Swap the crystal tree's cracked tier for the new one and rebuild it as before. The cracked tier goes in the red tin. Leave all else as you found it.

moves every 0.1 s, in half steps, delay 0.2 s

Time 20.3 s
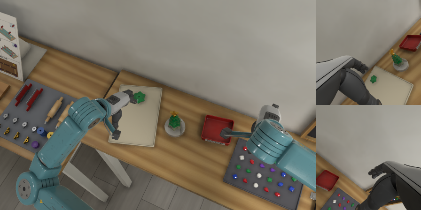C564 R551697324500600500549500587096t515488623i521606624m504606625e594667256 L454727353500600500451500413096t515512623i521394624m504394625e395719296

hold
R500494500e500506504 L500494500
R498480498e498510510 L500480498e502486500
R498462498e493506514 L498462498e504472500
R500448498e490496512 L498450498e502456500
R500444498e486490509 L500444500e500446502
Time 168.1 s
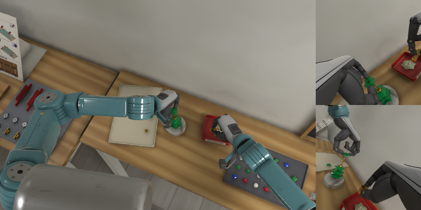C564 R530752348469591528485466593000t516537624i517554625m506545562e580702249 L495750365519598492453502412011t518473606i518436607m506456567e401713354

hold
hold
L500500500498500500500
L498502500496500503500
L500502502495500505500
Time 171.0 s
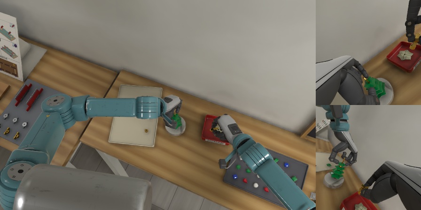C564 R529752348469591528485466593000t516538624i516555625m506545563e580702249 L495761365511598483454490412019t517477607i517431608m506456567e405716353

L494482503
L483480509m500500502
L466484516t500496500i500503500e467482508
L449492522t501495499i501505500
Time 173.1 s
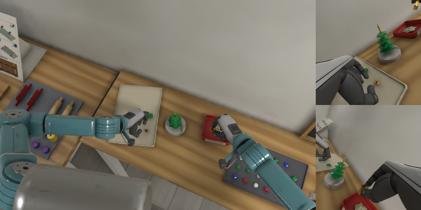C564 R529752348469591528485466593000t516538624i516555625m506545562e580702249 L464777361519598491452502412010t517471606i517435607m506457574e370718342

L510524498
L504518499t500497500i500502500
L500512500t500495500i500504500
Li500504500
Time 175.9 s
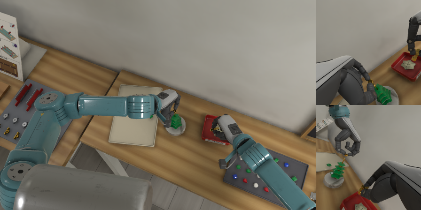C564 R530752348469591528485466593000t515538624i516555625m506545562e580702249 L495750365519598491452501412002t518466606i519443608m507456566e400714354

hold
L498506498
L496510499
L496514501
L496514501
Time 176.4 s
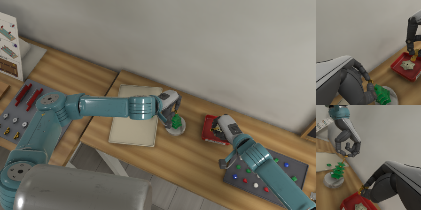C564 R529752348469591528485466593000t515538624i516555625m506545562e580702249 L495751365519598491452502412002t518466606i519443608m507456566e401714354

L498516502
L500516502
L500520500
L500524500e498504498
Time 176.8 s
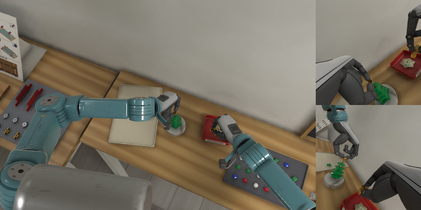C564 R529752348469591528485466593000t515538624i516555625m506545562e580702249 L495754365519598491452501412002t518466606i519443608m507456566e400715353

L500524500
L500516500t500498499i500502499
L500508500t500499500i500501500
Lt500501500i500499500
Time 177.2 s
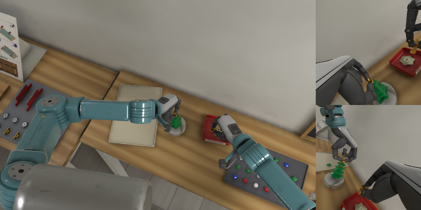C564 R529752348469591528485466593000t515538624i516555625m506545562e580702249 L494759365519598491452501412002t518466606i519443608m507456566e400717352

Lt500502500
Lt500503501i500498500
Lt500503500i500497500
Lt500504500i499494500m500500502
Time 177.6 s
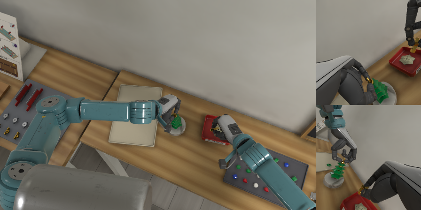C564 R529752348469591528485466593000t515538624i516555625m506545562e580702249 L495759365519598491452501412003t518467606i519442608m507456566e400717352

Lt500501500m500501505
L500498500m500500505
L500492500m500500505
L496484503
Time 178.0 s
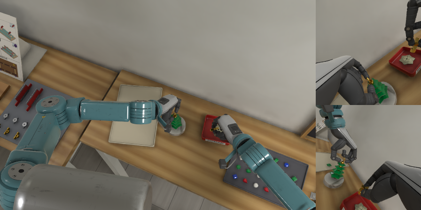C564 R529752348469591528485466593000t515538624i516555625m506545562e580702249 L495759365519598491452501412009t518471607i518436608m507456569e400717352

L485480509m500500503
L470482516t499502500i499498500
L453490523t499505499i499496499
L442502529t499504500
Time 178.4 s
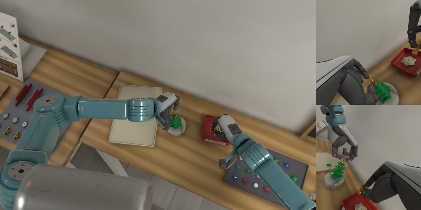C564 R530752348469591528485466593000t515538624i516555625m506545562e580702249 L493756366519598491452502412009t518470607i518436608m507456574e399716353

L440526527t500503500
L442548525i500499500
L443566523e448504481
L445572520e452504480
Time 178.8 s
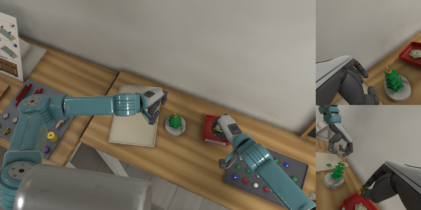C564 R529752348469591528485466593000t515538624i516555625m506545562e580702249 L481758372519598491452502412015t517474607i517432607m507456574e388714352

L452566515
L461554511
Rt502508497 L475536507
L485522505
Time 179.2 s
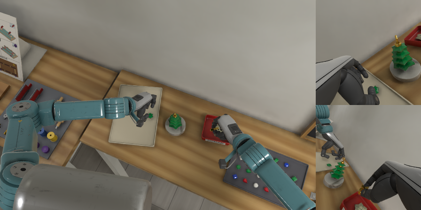C564 R529752348469591528485466593000t515538624i516555625m506545562e580702249 L470772375519598491452501412015t517475607i517432607m507456574e378715348

L492510503
hold
L500500500
hold
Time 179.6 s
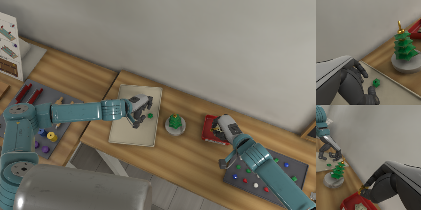C564 R529752348469591528485466593000t515538624i516555625m506545562e580702249 L467776377519598491452502412015t517475607i517432607m507456574e375716346

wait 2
L506506499
L514512497
L516520497
L514524499
L508524499500498500500
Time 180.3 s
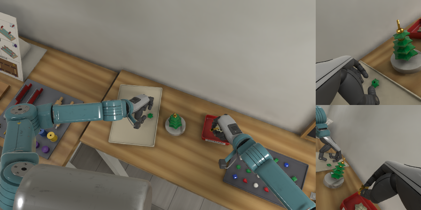C564 R529752348469591528485466593000t515538624i516555625m506545562e580702249 L469777376519598491452501412015t517475607i517432607m507456574e377717346

L504518499t500497500i500502500
L500512500t500495500i500505501
hold
Li500505500
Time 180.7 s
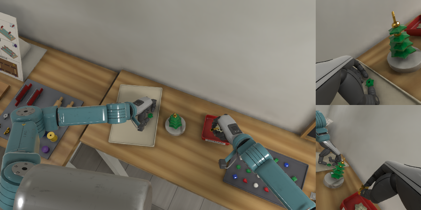C564 R529752348469591528485466593000t515538624i516555625m506545562e580702249 L471782376519598491453501412015t517474607i517432607m507456574e379720345

Lt500498500i501506500
hold
Lt500501499i500501499
Lt500499498i500502497m500500498
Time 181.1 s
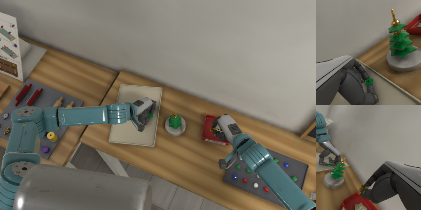C564 R529752348469591528485466593000t515538624i516555625m506545562e580702249 L471783376519598491453501412008t517470607i518438608m507456574e379720345

Lt501496498i501504497m500500497
hold
L502496500t500496499m500500497
L502488500t499498499i500503499m500500497
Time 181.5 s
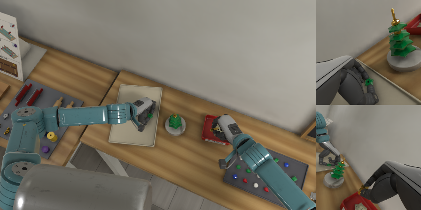C564 R529752348469591528485466593000t515538624i516555625m506545562e580702249 L471783376519598491453501412008t518470606i518439607m507456573e379720345

L502472500t499499499i500502500m500500497
L502454500m500500497
L511434496m500500497e501474518
L524420489e514472522
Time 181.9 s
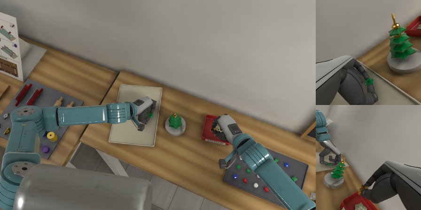C564 R529752348469591528485466593000t515538624i516555625m506545562e580702249 L471780376519598491453501412007t518469606i518439607m507456569e379719346

L539412483500498500500e529476525
L551410478500496500500
L556420475
L560434473500498500500
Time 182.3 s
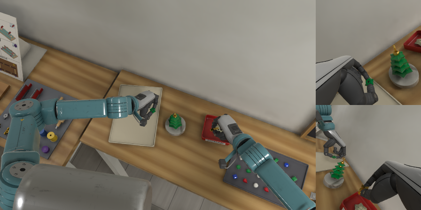C564 R529752348469591528485466593000t515538624i516555625m506545562e580702249 L476764374519598492453502412007t518469606i518439608m507456566e381714350

L560458471500498500500
L558480471
L549498477
L534504484
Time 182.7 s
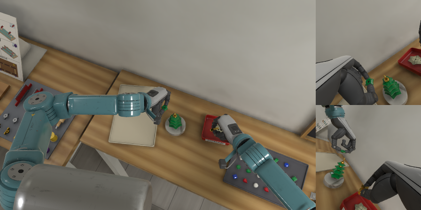C564 R529752348469591528485466593000t515538624i516555625m506545562e580702249 L488751368520598492455502411007t518469606i518439608m507456566e394713354

L517504491
L506502497
hold
hold
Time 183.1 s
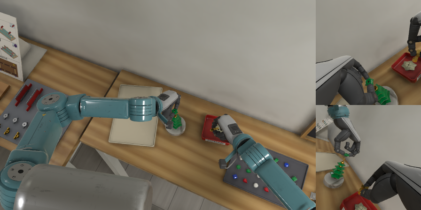C564 R530752348469591528485466593000t515538624i516555625m506545562e580702249 L495751365520598492456502410007t518469606i518439608m507456566e402715353

L500502500498500502500
hold
L500502500496500503500
L500502500495500505500
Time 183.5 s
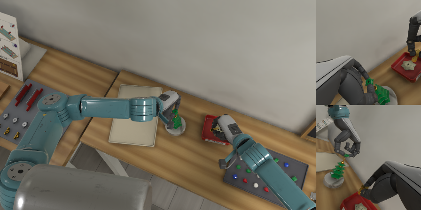C564 R529752348469591528485466593000t515538624i516555625m506545562e580702249 L495751364519598492455501410007t518469606i518439608m507456566e402715353

L500502500495500505500
L500502500497500505500
L500502500497500505500
L500502500497500505500
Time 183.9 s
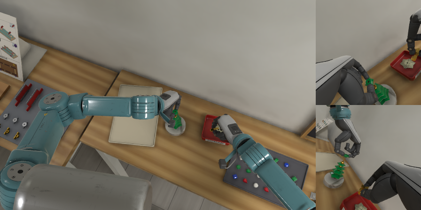C564 R530752348469591528485466593000t515538624i516555625m506545562e580702249 L495751364516598489456497410007t518469606i518439608m507456566e403714354

L500502500496500503500e505492503
L500504500494500503500
L500508500496500503500
L500512500
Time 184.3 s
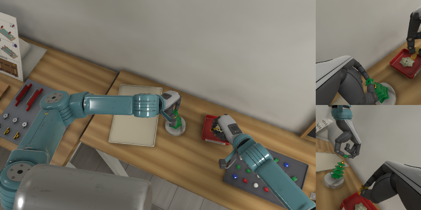C564 R530752348469591528485466593000t515538624i516555625m506545562e580702249 L495752364513598486456493411007t518469606i518439608m507456566e405713354

L500516500
L500518500
L500518500
L500516500
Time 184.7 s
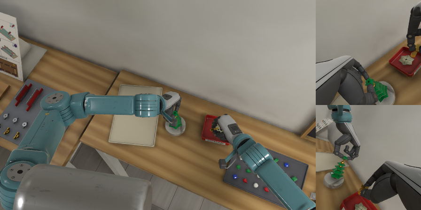C564 R529752348469591528485466593000t515538624i516555625m506545562e580702249 L495755364512598485456492411007t518469606i518438608m507456566e405714354

L500510500t500499500i500501500
Lt500501500i500499500
Lt500502500
Lt500503500i500498500
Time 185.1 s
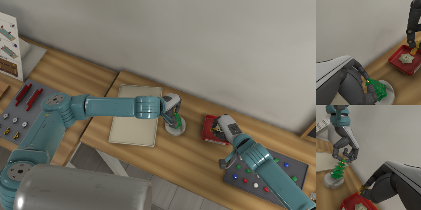C564 R529752348469591528485466593000t515538624i516555625m506545562e580702249 L495757364512598485456492411007t518469606i518438608m507456566e405715353

Lt500503500i500497500
Lt500503500i500496500
Li499496500m500500503
L500498500m500501505
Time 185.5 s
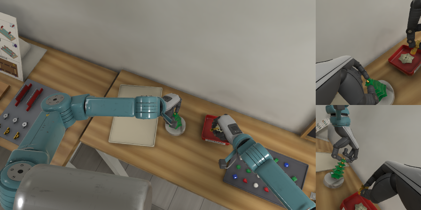C564 R529752348469591528485466593000t515538624i516555625m506545562e580702249 L495757364512598485456492411012t518472606i518436608m507456566e405715353

L498490500m500500506
L494482503i500500499m500500505
L483480509
Rt501508498i502490496 L470482516
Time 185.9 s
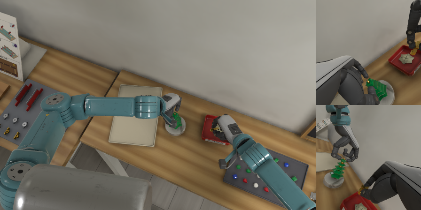C564 R529752348469591528485466593000t515538624i516555625m506545562e580702249 L495756364512598485456492411014t518474606i517432608m507456572e405715353

L459490520
L455500521
R494496503498498498500 L464506515499500496500
R487492506497496494500 L479508508496500491500
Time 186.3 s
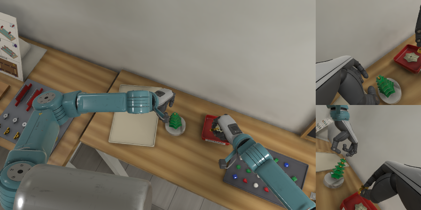C564 R529752348469591528485466593000t515537624i517554625m506545562e580702249 L488753368512598485456492411014t518474606i517433607m507456574e399713354

R474484513494494489500 L487510505495500483500
R461476517489492484500 L489514504493500475500e451506487
R447468524486490478500 L488518502494502469500
R436464530483488475500 L488522500491502465500
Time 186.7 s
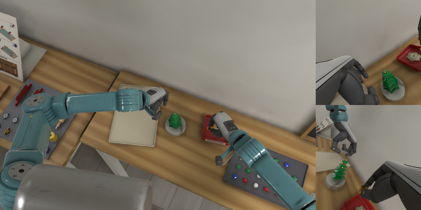C564 R526750350473593524480470593000t515537624i517554625m506545562e580701252 L484755369521596483455494411014t518474606i517433607m507456574e391714353

R435464532483488473500 L490524500491500465500
R438466530483488473500 L492526501491500465500
R451476523485488476500 L492528499493500465500
R461486517489490482500 L492526499493500465500
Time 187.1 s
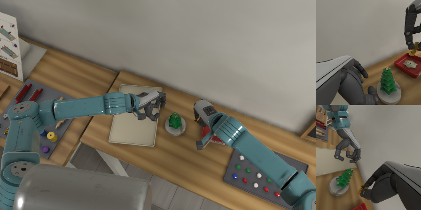C564 R514743355489599511468486594000t515537624i517554625m506545562e574695269 L483759369543587477454500411014t518474606i517433607m507456574e379716348

R462492517 L494524499493500471500
R459494520497498496500 L496518499494500477500
R452500525 L498514498497500482500
R446504528e459498540 L498508498498500488500
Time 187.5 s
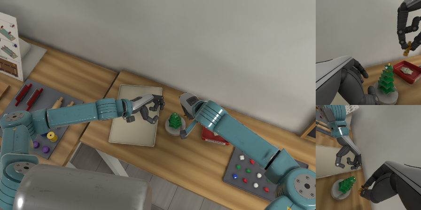C564 R505740359499600504462496592000t515537624i517554625m506545562e566690281 L482764369561574473454506411014t518474606i517433607m507456574e372720342

R457506522 L500504500
R474504513
R489504506
Rt502510497i501492497
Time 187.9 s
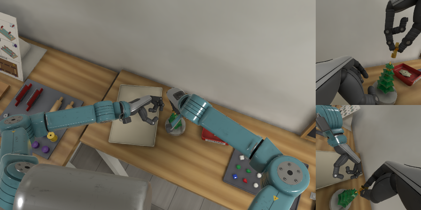C564 R496741364500600503462497592000t515537624i517554625m506545562e559689289 L482765369567569472455508411014t518474606i517433607m507456574e370722339

hold
hold
Lt500500501i500499502m499500501
Lt500506509i499491511m499499512
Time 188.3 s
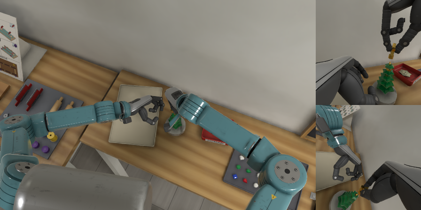C564 R495742364500600504462497592000t515537624i517554625m506545562e557690290 L482765369566569472455508411014t518474606i517433607m507456574e370722340

Lt500519517i500477518m498486535
Lt500531516i501470514m498463547
Lt498531508i504475506m499443538
Lt499521501i504484500m500449518
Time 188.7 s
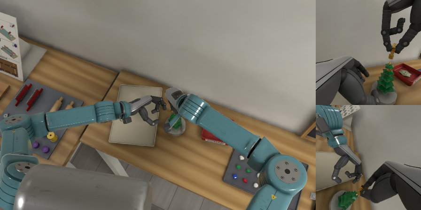C564 R495742364500600504462496592000t515537624i517554625m506545562e557690290 L482765369566569472455508411036t518485619i516416623m505452597e370722340

Lt498510499m500473503
Li502497499m500488499
hold
hold
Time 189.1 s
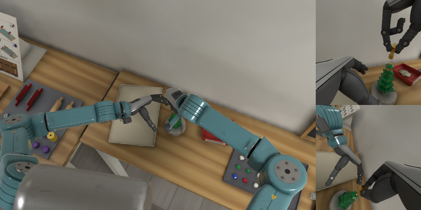C564 R495742364500600504462496592000t515537624i517554625m506545562e557690290 L482765369566569472455508411096t516511623i520396625m504398625e370722340

hold
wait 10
L504504497t500496501i500499499m500501500
L509510496t500497501i500501500m500504500
L519520492i500499500
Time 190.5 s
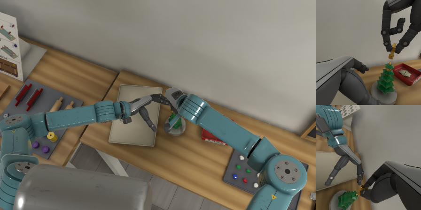C564 R495742364500600504462496592000t515537624i517554625m506545562e557690290 L482765369566569472455508411096t515512623i521398625m504394625e370722340

L528528489i500498499
L534534484
L534538484
L532536486
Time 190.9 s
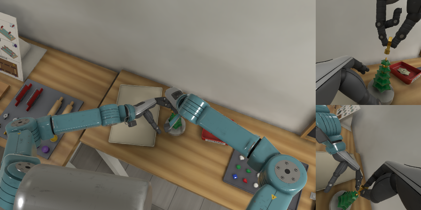C564 R495742364500600504462497592000t515537624i517554625m506545562e557690290 L487770367566569472454507411095t515509624i521401626m504398625e374726338

L530530488
L523522492
L513514494
L506506497
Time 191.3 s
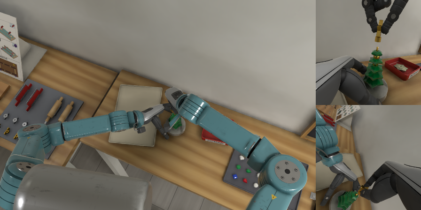C564 R495742364500600504462497592000t515537624i517554625m506545562e557690290 L493777364566569472454508411094t515509624i521402627m504398625e381732336

hold
hold
L500500500t500496501i500496499m500504501
Lt500494500i500498498m500506500
Li500499499
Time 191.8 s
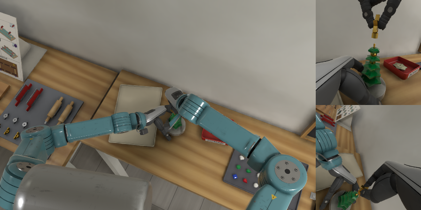C564 R495742364500600504462496592000t515537624i517554625m506545562e557690290 L494778363566569472455508411094t515509624i521402627m504398625e383734335

Lt500496500i500502499m500505500
Lt499496500i500504500m500505500
Lt499495500i500505500m500505500
Li500505500m499500500
